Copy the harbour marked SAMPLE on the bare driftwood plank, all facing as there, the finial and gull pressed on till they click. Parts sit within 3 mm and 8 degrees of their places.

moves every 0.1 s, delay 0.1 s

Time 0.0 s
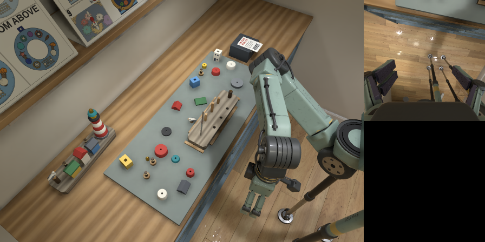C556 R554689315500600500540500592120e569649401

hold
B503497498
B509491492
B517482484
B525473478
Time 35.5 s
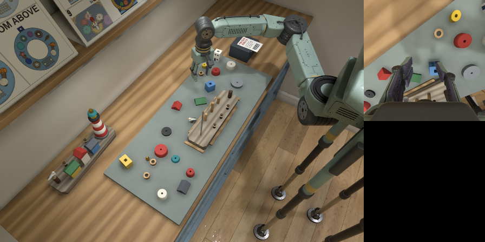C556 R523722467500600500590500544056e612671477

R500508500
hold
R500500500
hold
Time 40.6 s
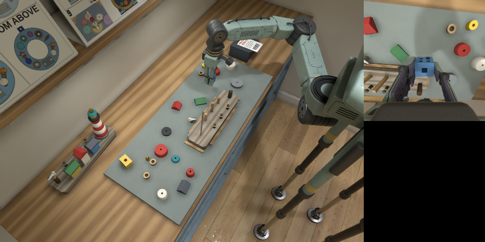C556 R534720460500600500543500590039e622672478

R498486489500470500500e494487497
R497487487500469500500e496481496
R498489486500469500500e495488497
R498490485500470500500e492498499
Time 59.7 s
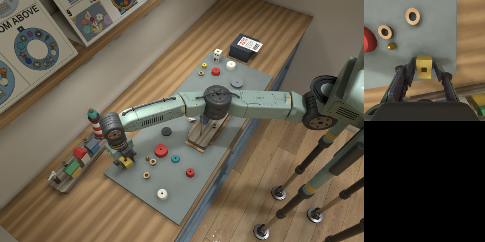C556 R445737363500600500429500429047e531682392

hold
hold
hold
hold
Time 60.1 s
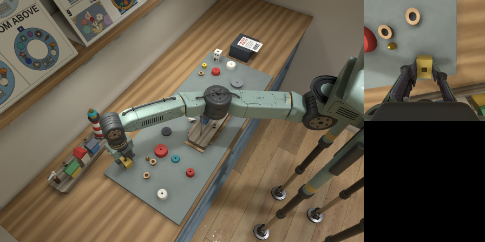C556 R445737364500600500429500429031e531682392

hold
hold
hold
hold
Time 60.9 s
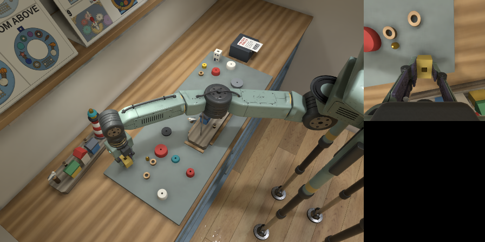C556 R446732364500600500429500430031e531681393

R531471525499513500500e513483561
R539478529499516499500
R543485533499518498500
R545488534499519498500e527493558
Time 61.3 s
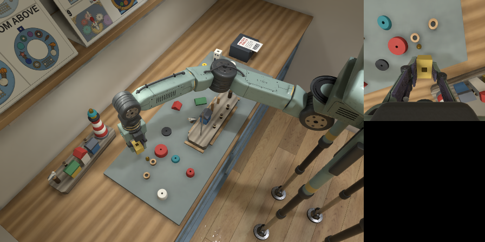C556 R460721374499600500416499445031e536674417

R545491534500519498500
R544492533500518499500
R545492533500518499500e533496544
R544491533500518498500e536493540
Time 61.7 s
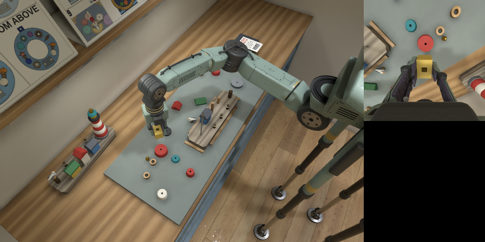C556 R479717389498600500405499470031e549672441

R545491534500519498500e537495537
R544491534500519499500e540496535
R544491533500518499500e542495532
R545491534500519499500e546494530
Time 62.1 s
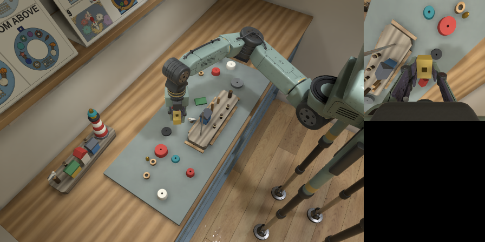C556 R498713403499600501400499498031e565670457

R544491533499519499500e547493526
R544491534499519499500e554480521
R544491534500518499500e556479517
R544492533500518499500e554489514
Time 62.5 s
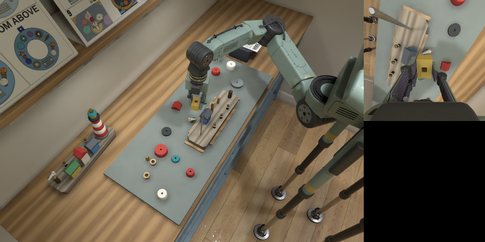C556 R518710418499600501403499525031e587665469

R544496533500518499500e554496512
R543501532500517499500e553502510
R536512527500514499500e546509508
R527522520500510499500e535513506
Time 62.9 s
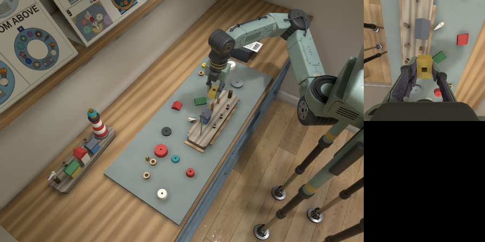C556 R536709431499600501413499549031e611663475

R515523512e521512504
R506519505e508509502
R500510501
R499503500
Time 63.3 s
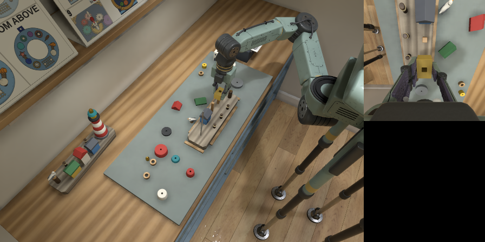C556 R542718436500600501416500554031e621668477

hold
hold
R500501500
R500502500
R501503500
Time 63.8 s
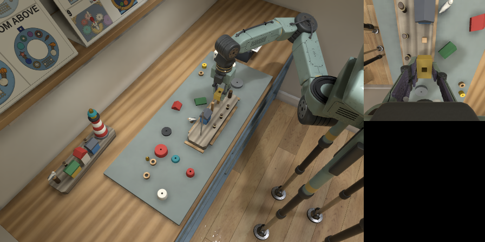C556 R542718436500600501416500554031e621668477

R501504499
R500504500
R499504500
R500504500
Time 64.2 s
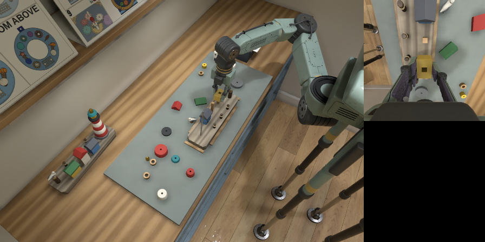C556 R542720436500600501416500554031e621669477

R500504500
R500503500
R500502500
hold
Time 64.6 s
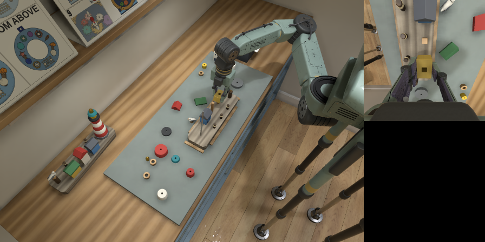C556 R542722436500600501416500554031e621670477

hold
hold
R500505500
R500510500
R500514500
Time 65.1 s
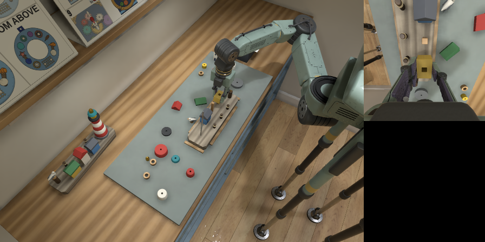C556 R542723436500600501416500554031e621670477

R500515500
R500513500
R500508500500500500510e500500500
hold
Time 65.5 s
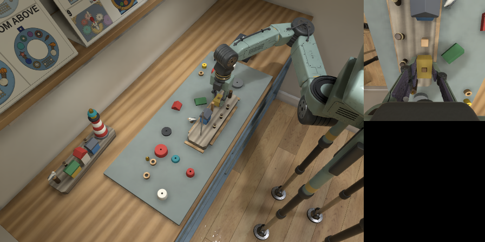C556 R542729436500600501416500554031e621674478

R500501500
hold
R500500500
hold
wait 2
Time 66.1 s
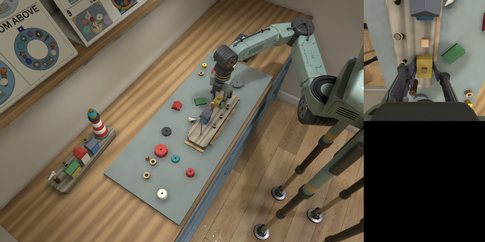C556 R542729436501600501416500554041e621673478

R500494500
R500487500500501500500
R498478501500503500500
R495472502500506500500
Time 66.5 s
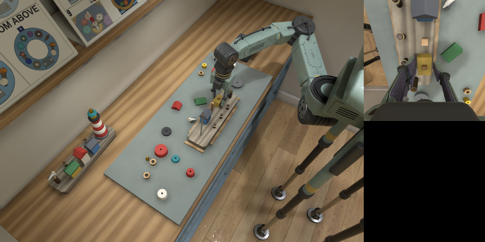C556 R542726436501600501417500555041e621672478

R490472504500510500500
R485476506500515500513e490483496
R481480507499517500500e487482495
R479483508499517500500e486484495
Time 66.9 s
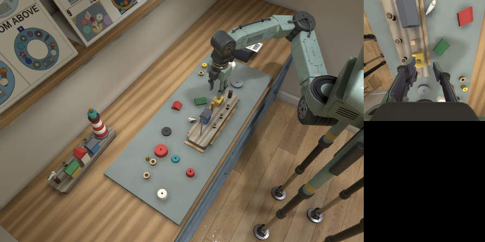C556 R537714438500600501427500569043e618666476

R477488509500517500500
R477496509501516501500
R480507508501516501500
R484517507500516501500
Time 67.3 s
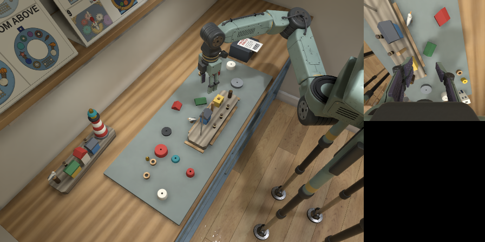C556 R527711441500600500446500584054e611661474

R489524504500517500500
R493527503500517500500e496505501
R496528501500515501500e498506501
R498526501500513501500e500508502
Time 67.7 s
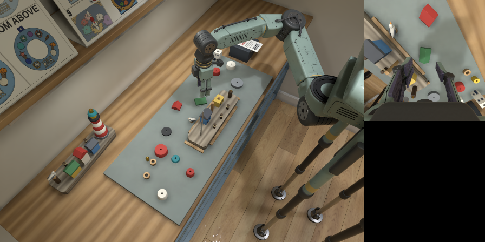C556 R523721443501600500469500595054e607663474

R499522500500508501500e500508502
R500515500
R501508500
R501502500500500500500
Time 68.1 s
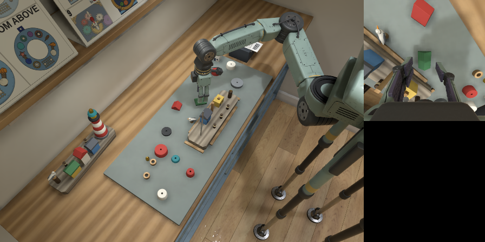C556 R522729443500600500479500598054e607666475

R500500500
hold
R500501500
R500504500
R500509500
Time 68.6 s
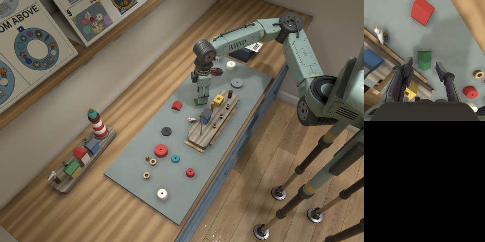C556 R522730443500600500479500598054e607667475

R500514500
R500518500
R500517500
R500512500
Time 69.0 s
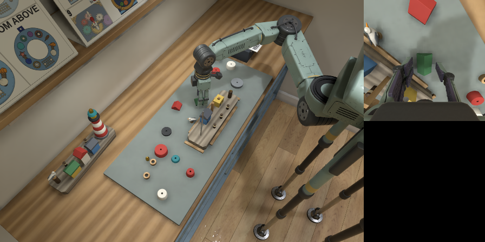C556 R522736443500600500479500598054e606670476

hold
R500502500
hold
R500500500500500500471
hold
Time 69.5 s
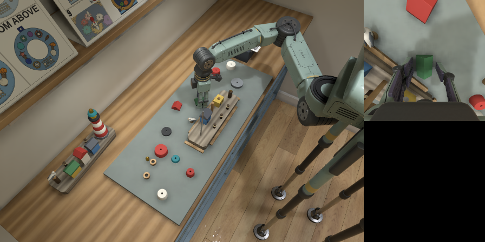C556 R522739443500600500479500598054e606672476

hold
hold
hold
hold
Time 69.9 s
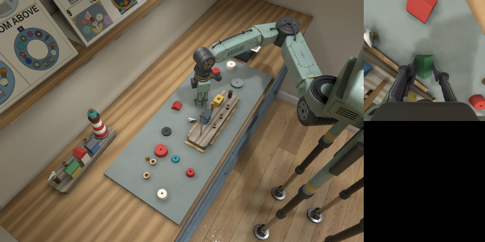C556 R522739443500600500479500598037e606672476

hold
hold
hold
hold
R500493500e501494499
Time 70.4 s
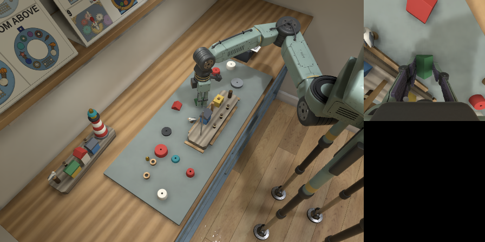C556 R522739443500600500479500598037e606672476

R500485500500499500500e501489498
R500472500500494500500e501486497
R501461500500488500500e503485497
R502456501500484500500e503484496
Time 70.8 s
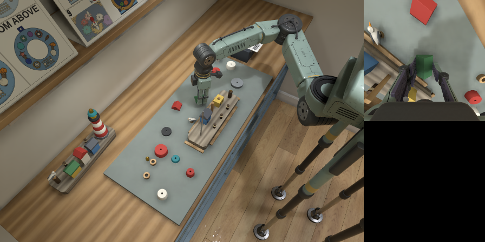C556 R522732443500600500475500597037e607668476

R504454502500483499500e503483496
R507456503500483499500e505485496
R510460505500483500500e509487497
R515474508500486500500
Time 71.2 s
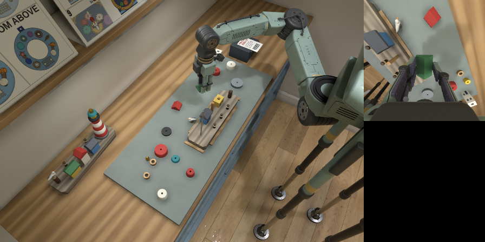C556 R524712444500600500452500588037e609661474

R521488509500488500500
R527499502500487499500
R530503493500486499500
R526506481500485499500e517505502
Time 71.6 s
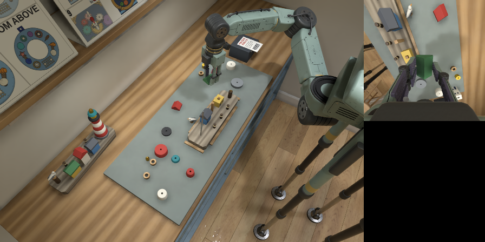C556 R533706446499600500435500576037e617661475

R517511473500485499500e506503501
R510522475500486499500
R505532484499488500500
R502529493499493500500
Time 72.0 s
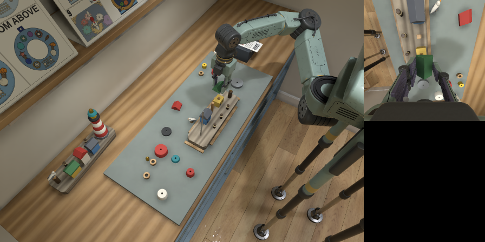C556 R541711437500600501420500560037e621664476

R501519498
R500510500
hold
hold
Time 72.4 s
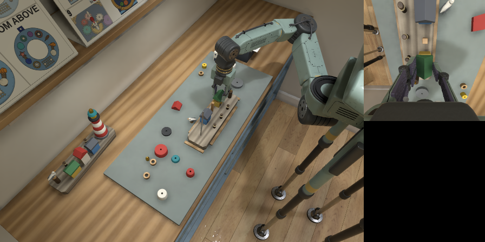C556 R542720435500600500416500555037e621670477

hold
R500500500
R500502500
R500504501
R500504501
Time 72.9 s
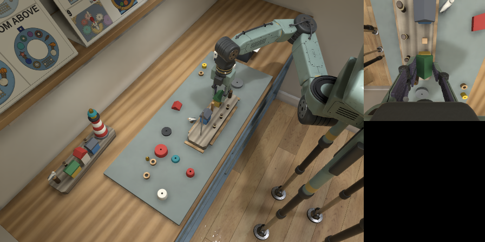C556 R542721435500600500416500555037e621670477

R500504500
R500505500
R500505500e501499500
R500504500
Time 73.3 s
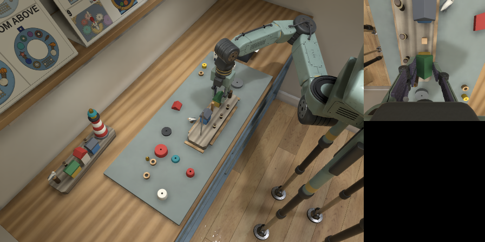C556 R542723436500600500416500555037e621671477

R500503500
hold
hold
R500500500
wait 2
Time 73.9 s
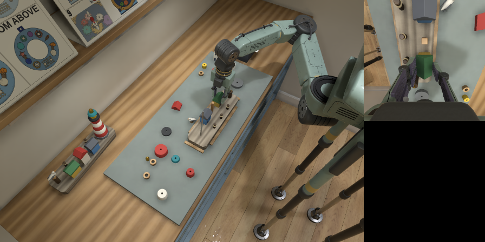C556 R542724436500600500416500555037e621671477

hold
R500500500500500500510
hold
hold
hold
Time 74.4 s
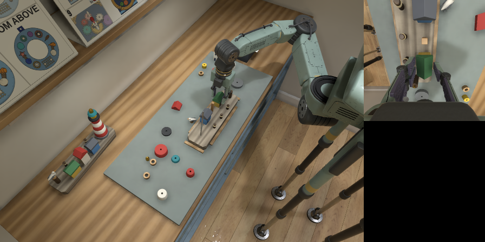C556 R542724436500600500416500555046e621671477

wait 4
R500499500
R500498500
hold
hold
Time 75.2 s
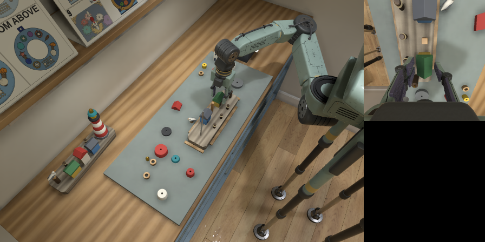C556 R542723436500600500416500555047e621670477

hold
R500494500
R500487501
R500480505500501500500
R501477512500504500500
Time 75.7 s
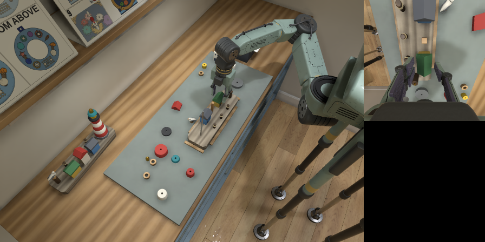C556 R542720436500600500416500555047e621669477

R502481528500513500500e514490497
R503489544500522500500e520492497
R504497552500528500500e522497498
R504500553500530500500e518498498
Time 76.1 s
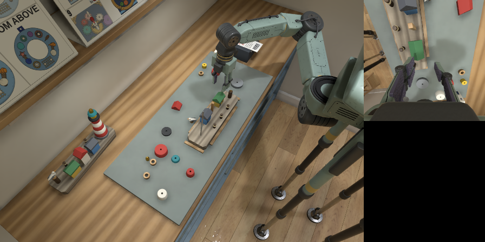C556 R542713447500600500428500569047e627666476

R504502553500530500500e514499498
R504502553501530500500e510498498
R504502554501530500500e507497498
R504501555501530500500e503497499
